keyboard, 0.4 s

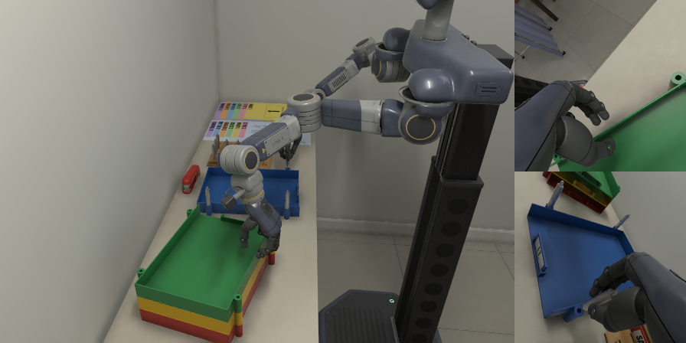R 117 773 1397, -12 99 -9, -70 -15 -70, 6, tips 15 36 124, 24 57 125, 6 57 125, -10 43 56, -22 42 51. L -9 703 808, -32 94 11, -89 -34 31, 26, tips 16 -26 125, 24 -67 126, 7 -67 125, -10 -40 67, -22 -39 60. Base. Camera 868, 0 52 86, 100 0 0

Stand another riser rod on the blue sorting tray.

R> f9 i1 x6
